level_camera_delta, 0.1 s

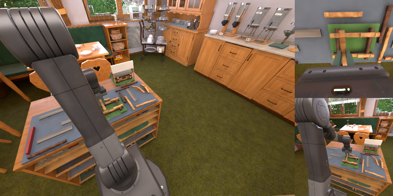R -321 532 493, 1 100 0, 81 -1 58, 15. Base. Camera 1402, 0 70 72, 100 0 0

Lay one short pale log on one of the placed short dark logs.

R479520492499508500494 B500500500
